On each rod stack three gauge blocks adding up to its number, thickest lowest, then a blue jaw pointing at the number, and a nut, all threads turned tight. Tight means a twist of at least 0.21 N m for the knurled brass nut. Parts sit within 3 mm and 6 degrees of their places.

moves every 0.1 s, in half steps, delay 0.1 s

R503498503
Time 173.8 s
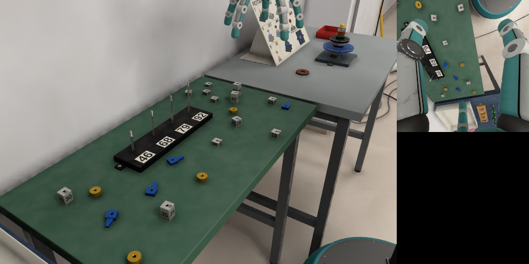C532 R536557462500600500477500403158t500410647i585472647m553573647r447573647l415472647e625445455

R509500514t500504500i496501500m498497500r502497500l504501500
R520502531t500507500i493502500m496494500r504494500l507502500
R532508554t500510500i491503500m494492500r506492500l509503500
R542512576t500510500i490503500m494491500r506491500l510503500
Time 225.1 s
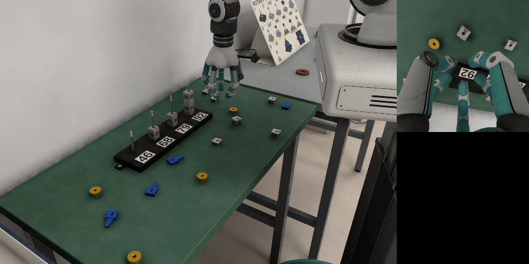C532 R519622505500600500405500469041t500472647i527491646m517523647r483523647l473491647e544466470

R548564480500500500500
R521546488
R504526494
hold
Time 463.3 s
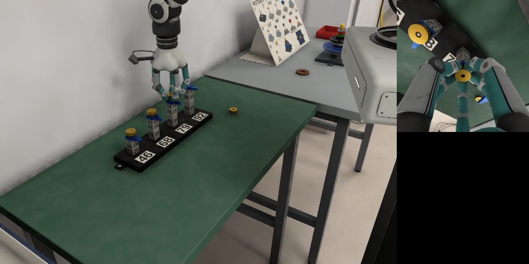C532 R477617495500600500576500565022t500482647i517494647m511516647r488516646l482494647e534482455

R497506499500606500500
R497506497500596500500
R497506497499582498500
R497506497499556498500
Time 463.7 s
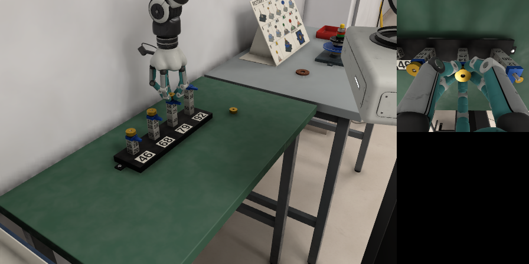C532 R477617495499600500600501495022t500482647i517494647m511516647r489516646l482494647e534482455

R497506497500524500500
R497506497500506500500
hold
Ri481506489m486483488r512484489l524504486
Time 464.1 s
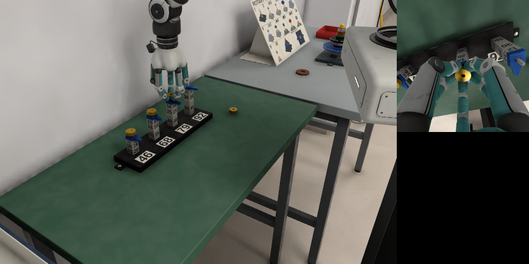C532 R477617495499600500595501470022t500482647i517494647m511516647r489516646l482494647e534482455

Rt500508496i490503495m493491495r506492495l512502494
Rt500499500i499500500m500499500r500499500l501500500
Ri501500500m500501500r500501500l499500500
R497508497500498500500t500499500
R497508497500480500500i500500499m500500499r500500499l499499499
R497506497499454498500t500499499i501499499m500501499r499501499
R497504499499430498500t500495499i505498499m503503499r497504499l494498499
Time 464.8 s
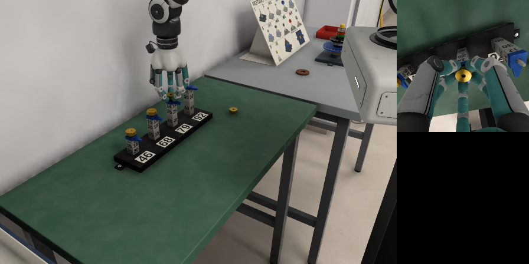C532 R477617495499600500597501476026t500480647i519494647m513518648r488517646l480494647e534482455

R497504499500410500500t500494499i505498499m503504499r496506500l495499500
R497502499500398500500t500496500m502502500l497499500
R497502497500394500500i501500500r499502501
R497502497500396500500r501499501
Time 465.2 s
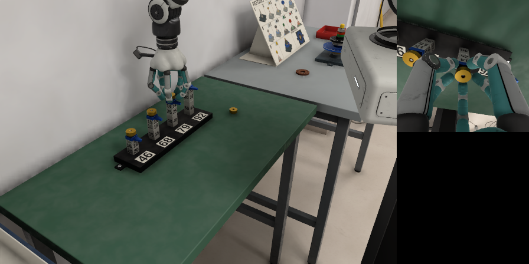C532 R477617495500600500593500538036t500475646i524492646m515521646r484522646l476492647e534482455

R497504497500396500500r502498501
R497504499500396500500
R497502499500396500500
R497502499500394500500
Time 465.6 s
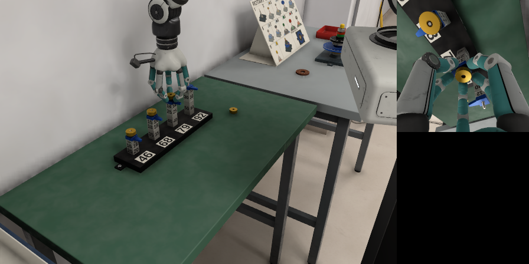C532 R477617495500600500539500592035t500475646i524492646m515521647r485521647l476492647e534482455

R497502499500394500500
R497504499500396500500
R497504499500396500500
R497504497500396500500
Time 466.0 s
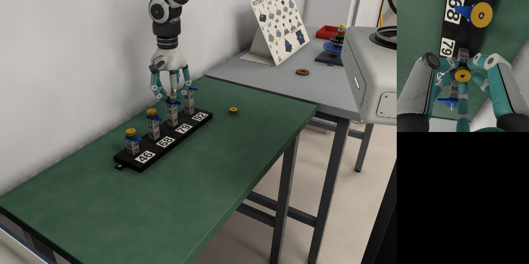C532 R477617495500600500462500593035t500475646i524492646m515521647r486521647l476492647e534482455

R497502497502396499500
R497502499502394499500
R497502499499394498500
R496504499499396498500
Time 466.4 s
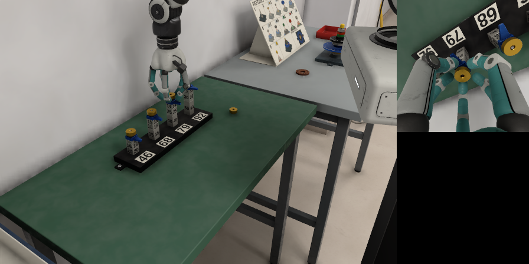C532 R477617495500600500408499539035t500475646i524492646m515521647r486521647l476492647e534482455

R496504499500396500500
R497504499500396500500
R497504499500396500500
R497504499500396500500
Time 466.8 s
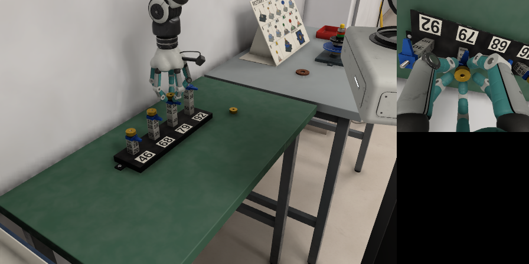C532 R477617495500600500407500463035t500475646i524492646m515521647r486521647l476492647e534482455

R497502499500394500500
R497502499502394499500
R497504499502396499500
R497504497500396500500
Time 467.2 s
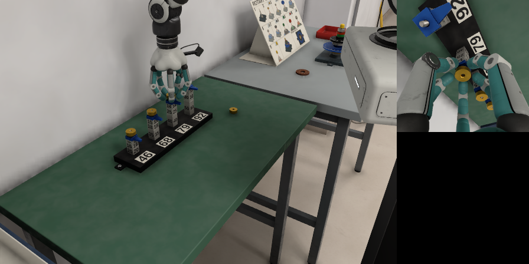C532 R477617495500600500461500408035t500475646i524492646m515521647r486521647l476492647e534482455

R495504498500396500500
R496502499500396500500
R497502499500402500500
R497502499500416500500
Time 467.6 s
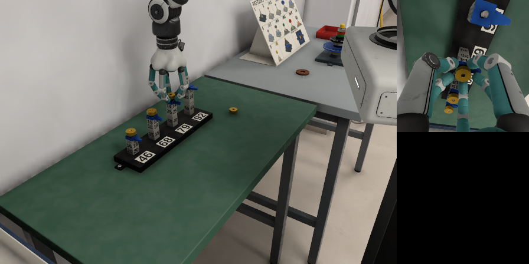C532 R477617495500600500537500407035t500475646i524492646m515521647r486521647l476492647e534482455

R497504497500438500500
R497504497500468500500
R497504499
hold
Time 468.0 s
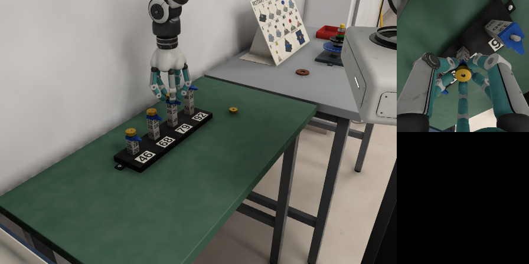C532 R477617495500600500575500434035t500475646i524492646m515521647r486521647l476492647e534482455

hold
Rt500502501i498500501m498497500r502497500l503501500
Rt500504501i496501501m497496500r503495500l505502500
R497502499500502500500t500505500i496501500m497495500l505502500
Rt500506500i494502500m496495500r503495500l505502500
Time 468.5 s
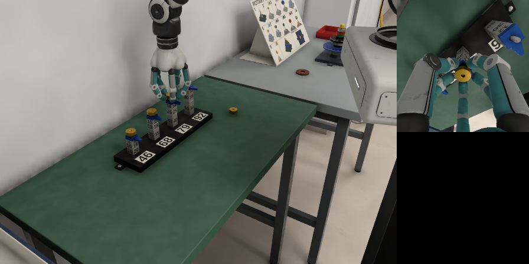C532 R477617495500600500575500434031t500476647i523493647m514519647r487519647l478493647e534482455

Rt500506500i494502500m496495500l505502500
R496504499502506499500t500501499m499499499r501499499l501500499
R497504497501528497500t500505497i495502497m496494496r505494496l506502497
R497504497499554498500t500509495i489504493m492488492r509487492l514504493
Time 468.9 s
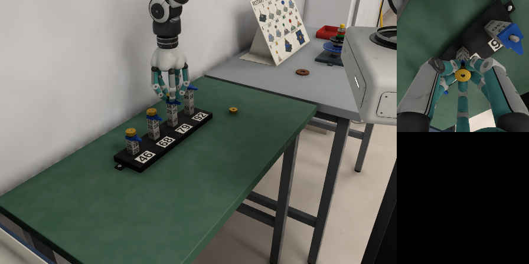C532 R477617495499600500573501432025t500480648i519494648m512516648r488517648l480494648e534482455

R497504499500580500500t500513493i485506490m489485490r511484490l518505490
R497504499500596500500t500511495i487505492m489488492r509486492l515504492
R497502499500604500500t500511494i486506491m488487491r510485491l517503491
R497502499500606500500t500513493i483507490m486485489r511483489l519504489
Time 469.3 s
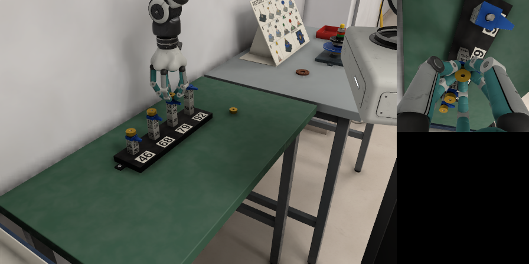C532 R477617495500600500527500404022t500481647i518494647m512515647r489516647l482495647e534482455

R497502497500604500500
R497502497500604500500
R497502497499606498500m487486489
R497502497499606498500
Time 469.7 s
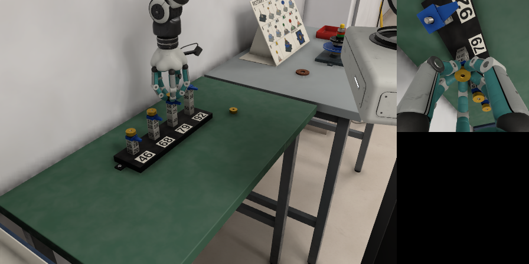C532 R477617495499600500451500413022t500481647i517494646m512515647r489515647l482495647e534482455

R497502497500604500500
R497502497500604500500
R497502499499604498500
R497502499499604498500
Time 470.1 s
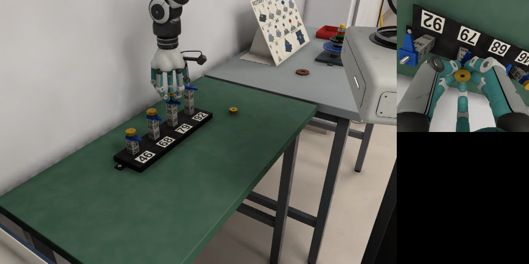C532 R477617495500600500404500473022t500481647i517494646m512515647r489515647l481495647e534482455

R497502497500606500500
R497502497500606500500i484507490m486487489l520503489
R497502497500604500500
R497502497500604500500
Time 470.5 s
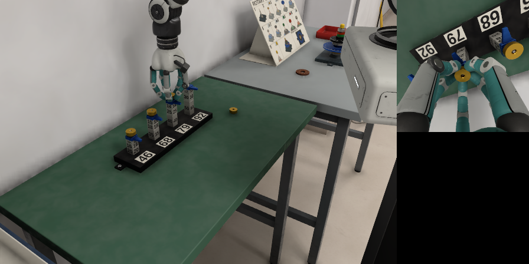C532 R477617495500600500413500549022t500481647i517494646m511515647r489515647l482495647e534482455

R497502499500606500500
R497502499500606500500
R497502499500604500500
R497502497498604501500
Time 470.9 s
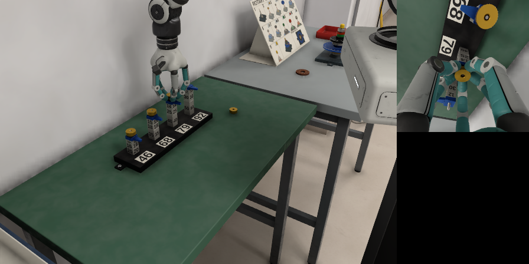C532 R477617495500600500473500596022t500481647i517495646m511515647r488515647l482494647e534482455

R497502497498604501500
R497502499500606500500
R497502499500606500500
R497500497500604500500i483505490r513484489l519505489
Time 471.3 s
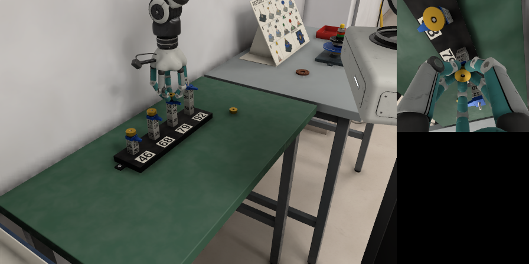C532 R477617495500600500549500587022t500481647i518495646m511515647r488515647l482494647e534482455

R497500497500604500500
R497502497500604500500
R497500497500604500500
R497500499499594498500
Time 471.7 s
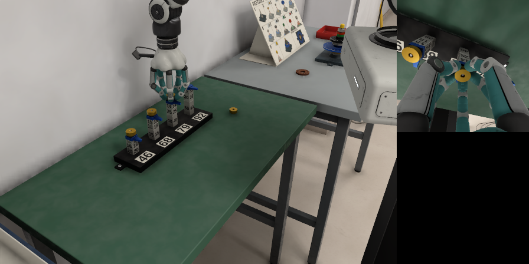C532 R477617495499600500596500528022t500481647i517494646m511515647r489515647l482494647e534482455

R495502498499578498500
R497500497500550500500
R497500497
hold
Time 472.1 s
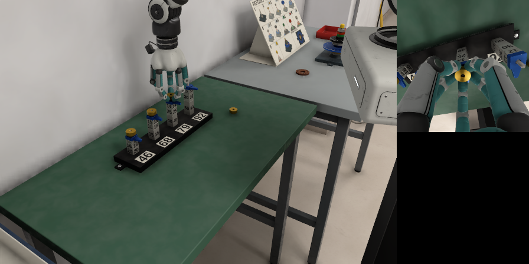C532 R477617495500600500596500472022t500481647i517494646m511515647r489515647l482494647e534482455

hold
Rt500508496i489504494m491491494r509489493l513503493
Rt500502499i497501499m498498499r502497499l503501499
Rt500499500i501500500m500501500r500501500l499500500
R495502498502494499500m500501500r499501500
R496502499502470499500t500499499i500500499
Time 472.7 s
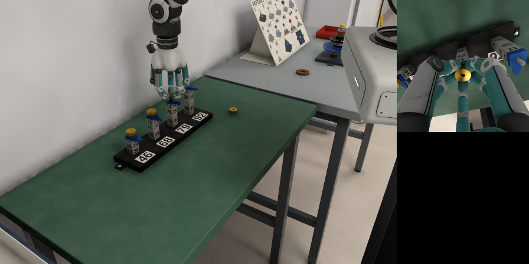C532 R477617495500600500596500471025t500479647i519494647m513516647r488517648l480494647e534482455

R497502499500444500500i500500499m500500499r499500499l499500499
R497504499500420500500t500496500i503498499m502502499r498503499l496499500
R497504499500404500500i504498499m503503499r498504499l495498499
R497504497500398500500i504498500m503504500
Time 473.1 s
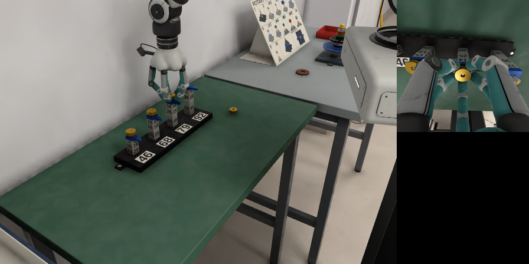C532 R477617495500600500598500517029t500477646i521493646m513518647r486518647l478494647e534482455

R497504497500396500500i502499501m501502500r499502500l498499500
R497504497499394498500i501500501
R497504499499396498500r500499500l501500500
R496504499500396500500l501500500
